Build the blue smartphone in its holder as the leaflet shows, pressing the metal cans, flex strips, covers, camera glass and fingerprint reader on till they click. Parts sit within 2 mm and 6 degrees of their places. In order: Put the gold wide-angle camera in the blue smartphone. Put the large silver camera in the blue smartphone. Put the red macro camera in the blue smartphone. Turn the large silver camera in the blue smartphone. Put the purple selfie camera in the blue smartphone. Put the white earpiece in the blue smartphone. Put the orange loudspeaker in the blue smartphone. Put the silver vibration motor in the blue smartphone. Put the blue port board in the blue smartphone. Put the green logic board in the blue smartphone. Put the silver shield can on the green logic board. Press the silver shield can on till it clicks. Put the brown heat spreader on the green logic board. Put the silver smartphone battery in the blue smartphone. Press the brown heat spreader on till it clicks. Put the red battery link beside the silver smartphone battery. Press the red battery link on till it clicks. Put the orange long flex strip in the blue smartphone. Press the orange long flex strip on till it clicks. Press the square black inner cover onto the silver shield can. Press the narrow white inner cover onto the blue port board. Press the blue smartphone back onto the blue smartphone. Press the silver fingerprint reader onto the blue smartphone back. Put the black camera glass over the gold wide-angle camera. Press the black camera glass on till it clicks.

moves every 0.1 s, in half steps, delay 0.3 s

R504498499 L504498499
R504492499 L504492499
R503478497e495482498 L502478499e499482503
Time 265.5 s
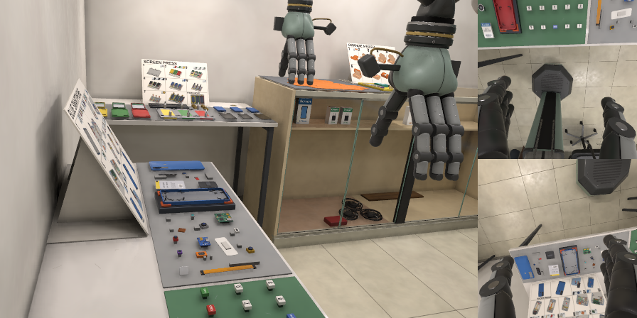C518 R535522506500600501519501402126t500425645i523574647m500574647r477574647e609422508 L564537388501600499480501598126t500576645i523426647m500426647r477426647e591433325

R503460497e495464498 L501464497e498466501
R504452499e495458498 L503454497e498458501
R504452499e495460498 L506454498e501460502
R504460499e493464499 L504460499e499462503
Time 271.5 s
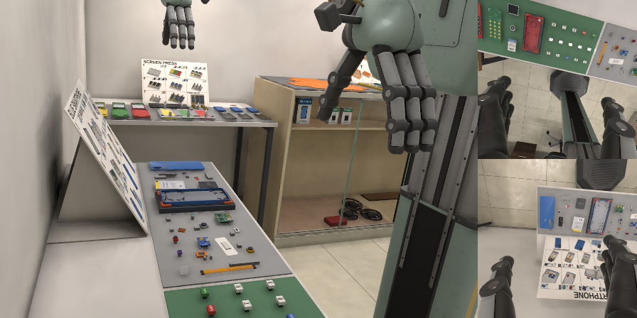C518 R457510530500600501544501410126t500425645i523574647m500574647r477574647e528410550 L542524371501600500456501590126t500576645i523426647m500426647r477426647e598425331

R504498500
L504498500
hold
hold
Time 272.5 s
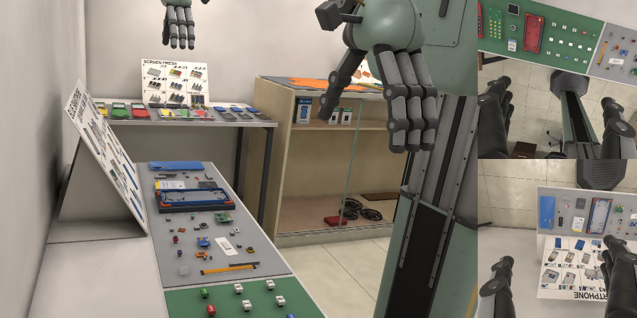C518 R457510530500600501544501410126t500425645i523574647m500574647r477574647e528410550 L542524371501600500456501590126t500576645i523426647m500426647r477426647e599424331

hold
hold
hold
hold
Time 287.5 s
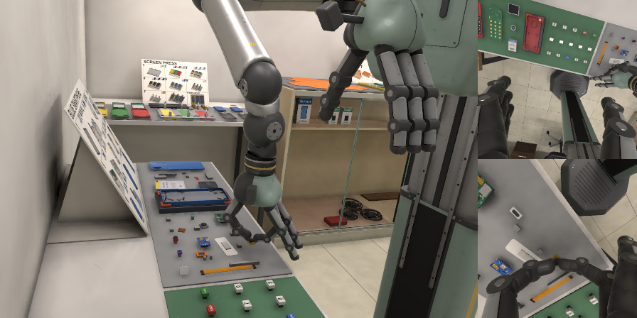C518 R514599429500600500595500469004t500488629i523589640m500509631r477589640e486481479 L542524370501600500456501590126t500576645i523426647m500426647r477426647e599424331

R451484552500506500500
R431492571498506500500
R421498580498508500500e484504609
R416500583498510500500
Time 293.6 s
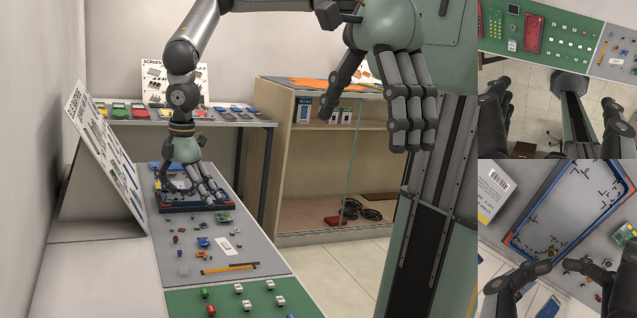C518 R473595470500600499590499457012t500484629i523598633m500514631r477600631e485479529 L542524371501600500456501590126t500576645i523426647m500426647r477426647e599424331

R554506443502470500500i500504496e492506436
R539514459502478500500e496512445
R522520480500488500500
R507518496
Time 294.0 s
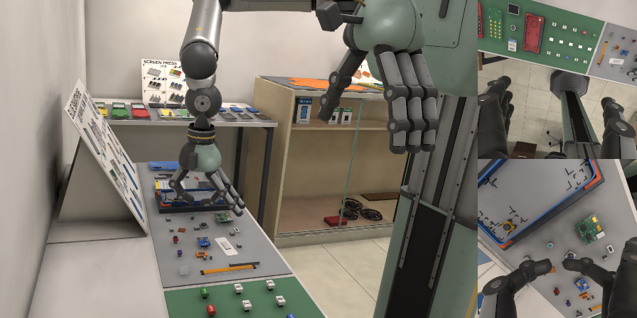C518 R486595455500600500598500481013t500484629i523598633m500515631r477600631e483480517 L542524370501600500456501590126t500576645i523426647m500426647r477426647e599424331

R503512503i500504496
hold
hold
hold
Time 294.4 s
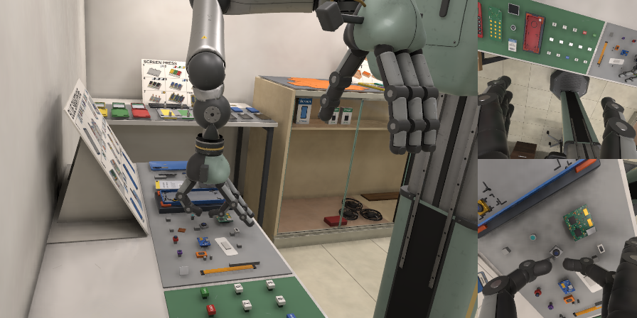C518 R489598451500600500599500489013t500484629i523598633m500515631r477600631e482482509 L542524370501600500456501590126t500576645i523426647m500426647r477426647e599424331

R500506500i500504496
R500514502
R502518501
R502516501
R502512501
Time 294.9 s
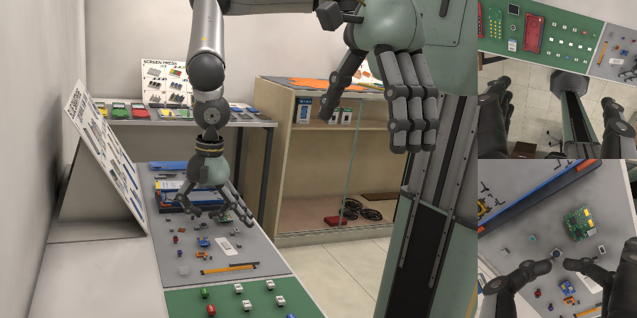C518 R489599451500600500599500489013t500484629i523598633m500515631r477600631e482483509 L542524371501600500456501590126t500576645i523426647m500426647r477426647e599424331

R500508500i500504496
R502504500
hold
R502498501
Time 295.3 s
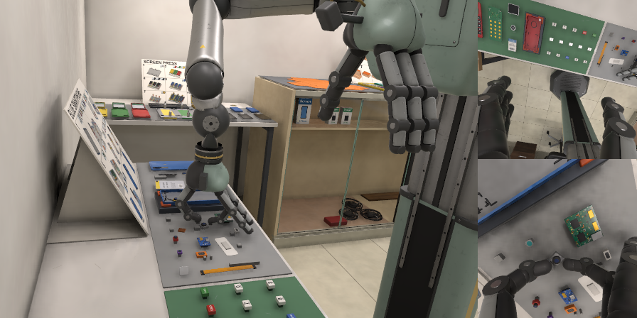C518 R489603451500600500599500489013t500484629i523597634m500515631r477600631e483485508 L542524371501600500456501590126t500576645i523426647m500426647r477426647e599424331

Ri500504497
hold
hold
Rt500504500i500504496m500496500r500502498
R502500500t500505500m500495500
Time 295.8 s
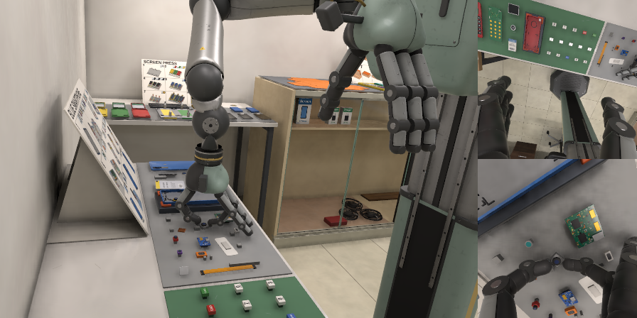C518 R489604451500600500599500489013t500484629i523597634m500515631r477600631e483486508 L542524371501600500456501590126t500576645i523426647m500426647r477426647e599424331

Ri500503497m500495500
Rt500504500m500495500
Rt500500499m500498499
Rt500501498i500502498m500495497r500501499
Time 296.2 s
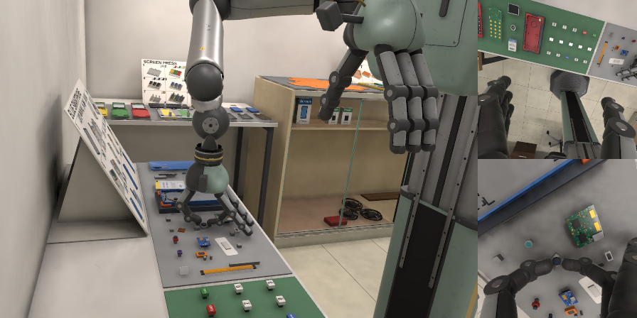C518 R489604451500600500599500489009t500486629i523599632m500512631r477600632e483486508 L542524371501600500456501590126t500576645i523426647m500426647r477426647e599424331

Rt500502497i500498501m500494496r500498502
R500498502t500504498i500496503r500496504
R500486502t500504498i500496503r500495504
R502476501i500498501r500495504
R502474500500502500500t500503498m500496498r500498502
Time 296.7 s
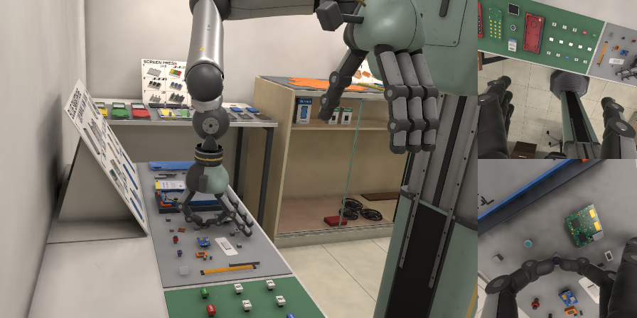C518 R489604451500600500599500489006t500486629i523597634m500510631r477598633e483486508 L542524371501600500456501590126t500576645i523426647m500426647r477426647e599424331

R500480500t500502499i500503498m500497499r500500499
R500488502i500506496r500502498
hold
hold
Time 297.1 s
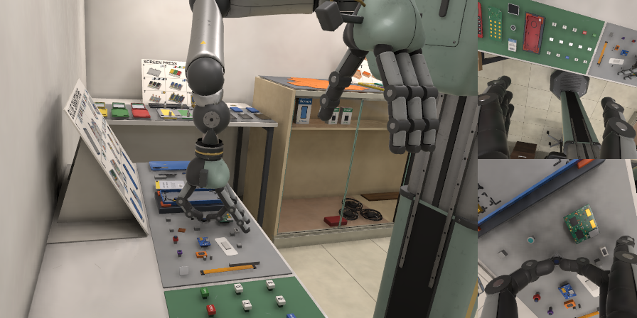C518 R489600451500600500599500488006t500487629i523589640m500510631r477593637e482484509 L542524371501600500456501590126t500576645i523426647m500426647r477426647e599424331

hold
R500484502500502500500
R497472505500506500500
R484472517500524500500
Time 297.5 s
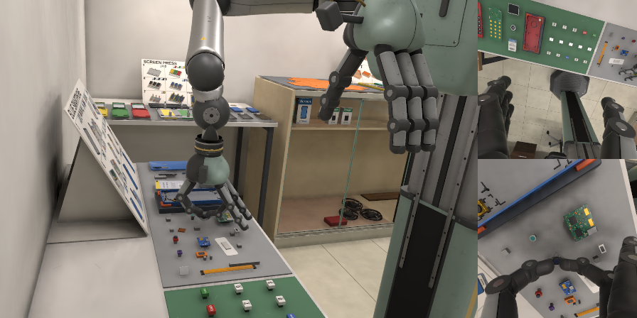C518 R489599451500600500599500488006t500487629i523594636m500510631r477590639e482483510 L542524371501600500456501590126t500576645i523426647m500426647r477426647e599424331

R468482529498542500500
R455492540498558500500e505496542
R448498548498566500500e507500544
R448498548499568502500e507502546
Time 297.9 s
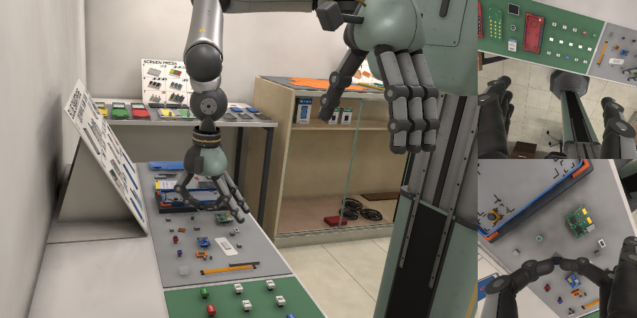C518 R487594453500600500597500475006t500487629i523595636m500510631r477590639e482481512 L542524370501600500456501590126t500576645i523426647m500426647r477426647e599424331

R452500545499566502500t500503499i500501499m500496498r500505496
R456498540499560502500t500503498
R461498535499552502500i500499500m500495497r500504497
R470504528500542502500t500504498i500499501m500494497r500503498
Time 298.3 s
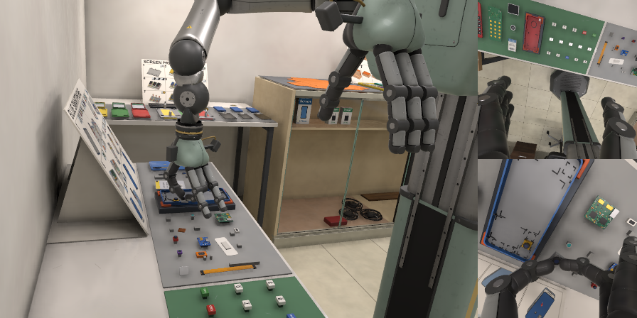C518 R476594463499600499574500433006t500487629i523595636m500510631r477590639e484481523 L542524371501600500456501590126t500576645i523426647m500426647r477426647e599424331

R477506522500532502500r500502499
R489512513500518500500t500503498i500501499m500495497
R497514505i500502498m500496498r500502499
R500508500i500503498r500503498
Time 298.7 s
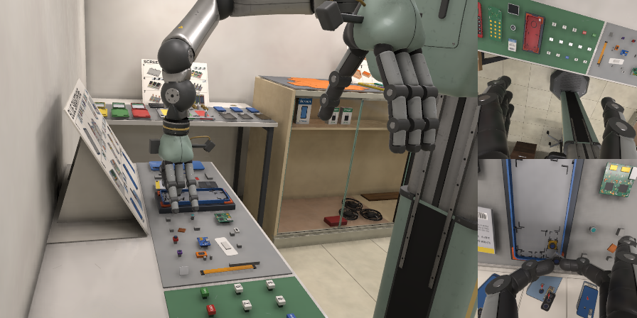C518 R467595470497600499545500411006t500487629i523591639m500510631r477591639e486482530 L542524371501600500456501590126t500576645i523426647m500426647r477426647e599424331

hold
Ri500506496r500503498
hold
hold
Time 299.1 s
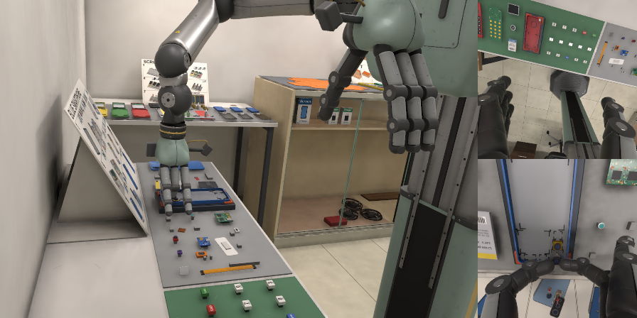C518 R466597471497600499540500408006t500487629i523590639m500510631r477593637e486484530 L542524371501600500456501590126t500576645i523426647m500426647r477426647e599424331

R502504500500504500500
R502508500498506500500
R504506499
R502504501
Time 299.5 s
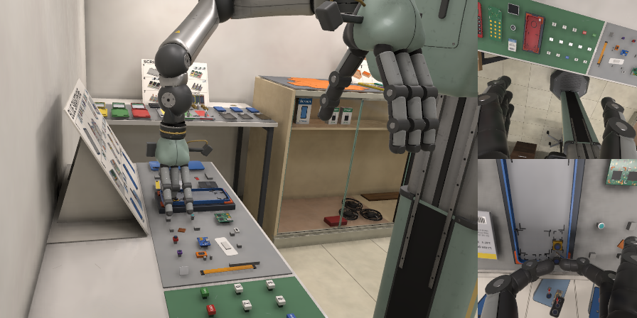C518 R466597471497600499540500408006t500487629i523595636m500510631r477594636e486484530 L542524371501600500456501590126t500576645i523426647m500426647r477426647e599424331

hold
hold
R502498500
hold
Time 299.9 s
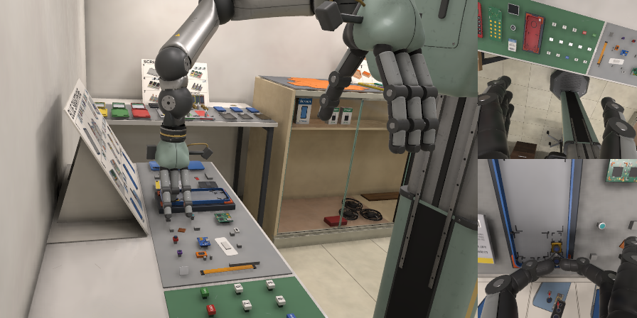C518 R466599471497600498538500408006t500487629i523595635m500510631r477594636e486485530 L542524371501600500456501590126t500576645i523426647m500426647r477426647e599424331

hold
R502500500
Rt500502499m500497499
R502500500t500501500m500499500r500501500
Rt500499500m500501500
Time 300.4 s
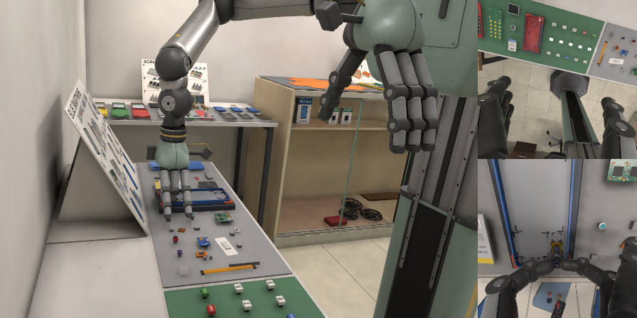C518 R466599471497600498538500408006t500487629i523595635m500510631r477594636e486485530 L542524371501600500456501590126t500576645i523426647m500426647r477426647e599424331

hold
Rt500498500m500502500r500500501
Rt500498500m500502500
Rt500498500m500503500r500500501
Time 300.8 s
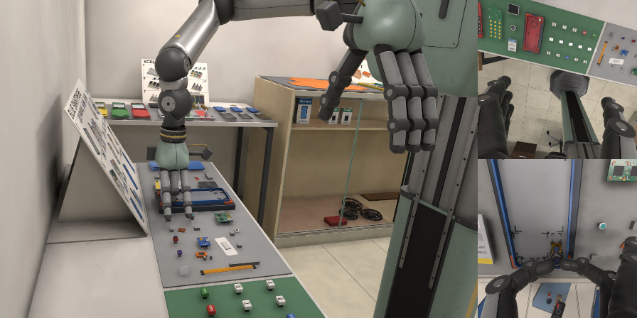C518 R466599471497600498538500408006t500487629i523595635m500510631r477594636e486485530 L542524371501600500456501590126t500576645i523426647m500426647r477426647e599424331

hold
hold
hold
hold
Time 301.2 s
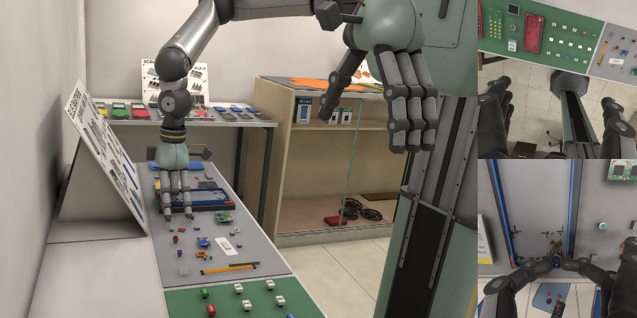C518 R466599471497600498538500408009t500485629i523595635m500512631r477594636e486485530 L542524371501600500456501590126t500576645i523426647m500426647r477426647e599424331

R502494501
R502488501
R502486500i500503498r500502498
R502490500i500505496r500506496
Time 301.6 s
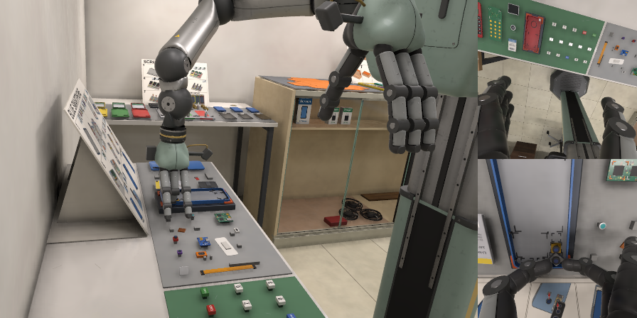C518 R466599471497600498538500408012t500484629i523595635m500514631r477594636e486485530 L542524371501600500456501590126t500576645i523426647m500426647r477426647e599424331

Ri500505495r500507495
R502498501r500506495
Rt500501500i500504496r500503497
Ri500503498
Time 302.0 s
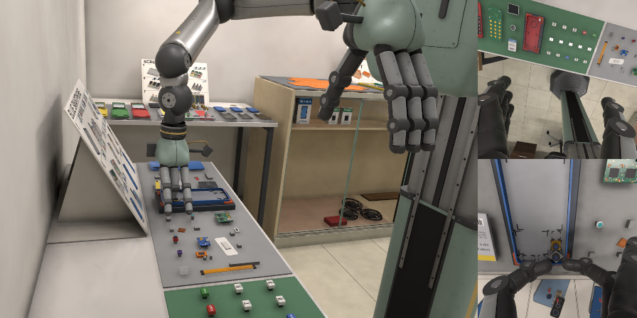C518 R466597471497600498538500408012t500484629i523598633m500514631r477597634e486484531 L542524371501600500456501590126t500576645i523426647m500426647r477426647e599424331

R502496500i500505495m500499500r500503497
R504488491t500501500i500504496
R509480477502502500500i500503497e491488473
R516484449502506500500
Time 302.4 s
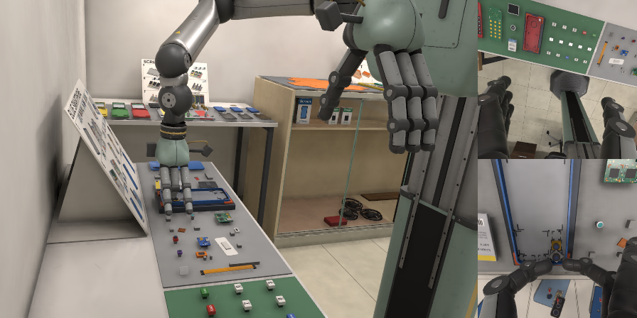C518 R466597471497600498538500408011t500485629i523599633m500514631r477598633e486484531 L542524371501600500456501590126t500576645i523426647m500426647r477426647e599424331

R523492422501508498500
R529496404503508497500
R529496396503508497500
R529498402503508497500e497510398
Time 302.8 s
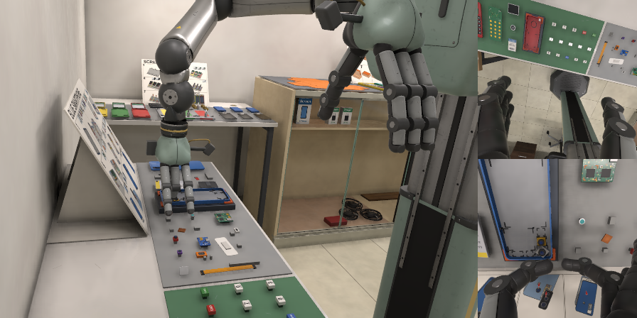C518 R468594463497600499535500407010t500485629i523602629m500513631r477598633e485483526 L542524371501600500456501590126t500576645i523426647m500426647r477426647e599424331

R527498413503508497500
R523500428502506500500
R517508446500504500500
R509514471500504500500
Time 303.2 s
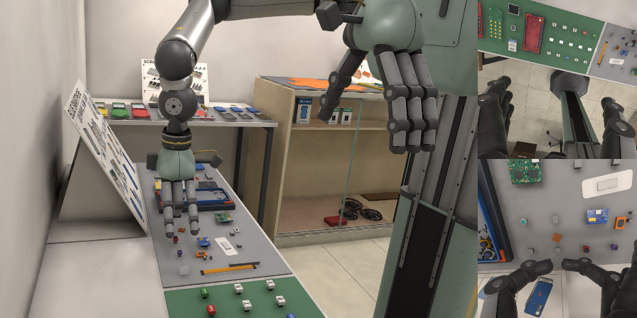C518 R474594441500600502530502405010t500485629i523602629m500513631r477598633e483486506 L542524370501600500456501590126t500576645i523426647m500426647r477426647e599424331

R504516491
R500510502
hold
hold
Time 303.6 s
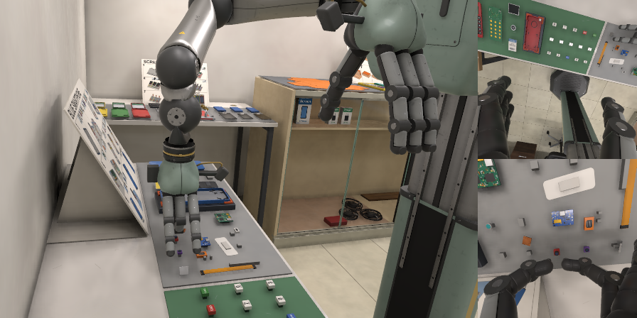C518 R476596431500600503526503404010t500485629i523602629m500513631r477598633e484489493 L542524370501600500456501590126t500576645i523426647m500426647r477426647e599424331

R502498501
R502500501500498500500
R502506501498496500500
R502512501496494501500
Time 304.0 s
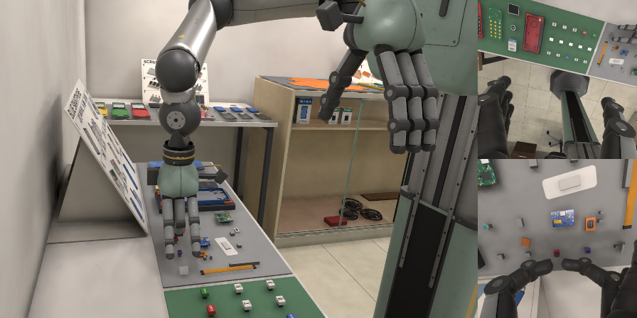C518 R476598431500600503526503404010t500485629i523602629m500513631r477598633e484489492 L542524371501600500456501590126t500576645i523426647m500426647r477426647e599424331

R500516502496492501500
R500516502
R502512501
R502506501
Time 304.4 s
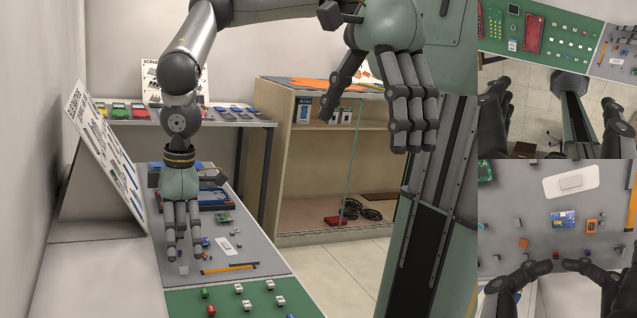C518 R476599431500600501530501404010t500485629i523602629m500513631r477598633e484490493 L542524370501600500456501590126t500576645i523426647m500426647r477426647e599424331

hold
hold
hold
Rt500503500m500496500
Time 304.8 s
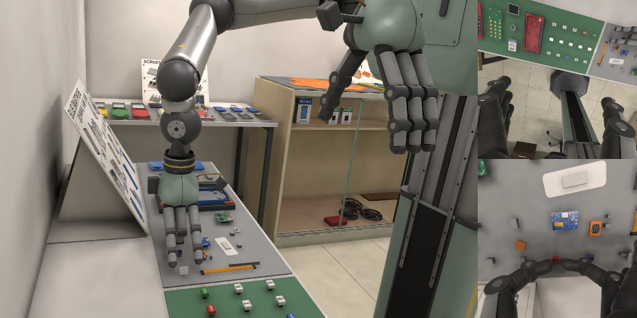C518 R476602431500600501531501405010t500485629i523602629m500513631r477598633e485492493 L542524370501600500456501590126t500576645i523426647m500426647r477426647e599424331

R501500504500504500500t500505500m500495500
Rm500495500
Rt500504500m500495500
Rt500499500m500497500
Rt500501499i500499501m500496498r500503497
Rt500502497i500495505m500495496r500499500
